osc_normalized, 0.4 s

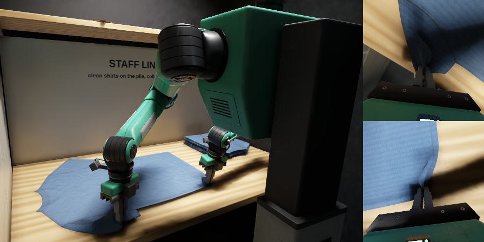R 337 -31 29, 22 3 -97, 12 -99 -1, 5. L 184 378 53, 1 0 -100, 53 -85 0, 6. Base. Camera -488 525 493, 87 -44 -21, -44 -90 4

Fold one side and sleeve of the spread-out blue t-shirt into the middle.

[0.069, 0.005, 0.105, -0.034, 0.213, -0.001, 0.88, 0.176, 0.021, 0.263, -0.080, 0.133, -0.187, 0.88, 0.000, 0.000, 0.000]
